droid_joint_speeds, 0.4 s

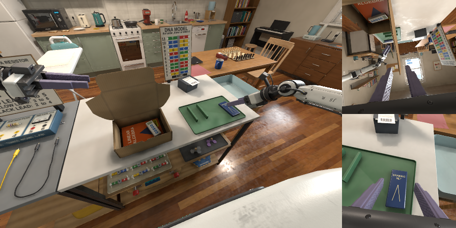R joints 39 87 -54 87 -82 35 -15, 536 -547 81, 65 10 -76, 15 -99 0, 82. L joints 65 34 -30 56 -61 90 111, 599 165 304, 7 -96 -25, 100 7 0, 35. Torso joints 370. Base. Head -17 46. Camera 147 -24 520, 67 -21 -72, -30 -96 0

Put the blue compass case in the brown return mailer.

[-0.06, -0.29, -0.04, -0.27, -0.07, -0.11, -0.11, 0.41, 0.00, 0.00, 0.00, 0.00, 0.00, 0.00, 0.00, 0.73, 0.000, 0.000, 0.000, 0.000, 0.00, 0.00]
